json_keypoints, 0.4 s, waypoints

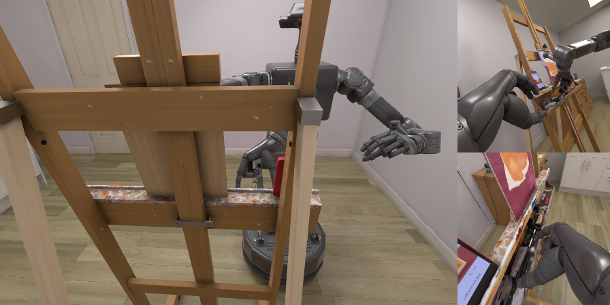R 553 -268 979, 57 -5 -82, -14 -99 -4, 61, tips 15 -5 124, 15 98 125, 6 44 74, -10 40 66, -21 39 60. L 470 81 1019, 6 -86 -51, -43 44 -79, 32, tips 15 -23 124, 24 -70 125, 6 -70 125, -10 -40 66, -22 -39 60. Camera 1075 -351 1341, -90 1 -44, 3 100 -3
{"right": {"points": [483.8, -262.3, 1077.3, 558.3, -228.4, 980.7, 546.9, -308.5, 977.7], "thumb": [15.3, -5.1, 124.4], "index": [15.4, 98.0, 125.3], "middle": [6.2, 43.7, 74.4], "ring": [-10.0, 40.0, 65.7], "little": [-21.5, 39.0, 59.9]}, "left": {"points": [462.3, 184.0, 1080.2, 458.5, 92.7, 998.3, 480.8, 69.9, 1039.0], "thumb": [15.0, -23.2, 124.3], "index": [23.6, -70.2, 124.9], "middle": [5.8, -69.6, 125.3], "ring": [-10.0, -40.1, 66.1], "little": [-21.6, -38.9, 59.6]}}

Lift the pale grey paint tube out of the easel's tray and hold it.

{"right": {"points": [514.8, -264.0, 1034.1, 589.2, -230.1, 937.5, 577.9, -310.1, 934.5], "middle": [6.0, 43.7, 74.8], "ring": [-10.0, 40.0, 65.6], "little": [-21.1, 38.4, 59.5]}, "left": {"points": [462.6, 183.4, 1079.9, 458.7, 92.1, 997.9, 481.2, 69.2, 1038.8], "thumb": [15.2, -23.0, 124.3], "index": [23.6, -70.3, 124.9], "middle": [5.8, -69.8, 125.3], "ring": [-10.1, -40.2, 65.4], "little": [-21.4, -39.0, 59.7]}}
